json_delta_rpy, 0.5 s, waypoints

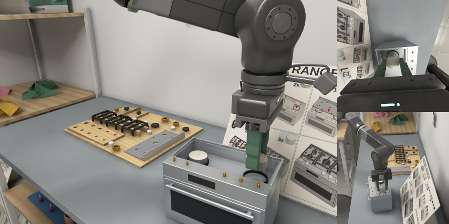R 427 -571 148, 0 0 -100, -100 5 0, 37. Base. Camera 5 -650 393, 80 49 -36, 51 -86 -4

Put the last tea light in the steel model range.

{"arm": {"position": {"x": -0.3, "y": -0.4, "z": -22.8}, "rotation": {"roll": -0.1, "pitch": 0.0, "yaw": 0.0}, "grip": 0.26}, "base": {"forward": -0.1, "left": 0.0, "turn_left": 0.0}}
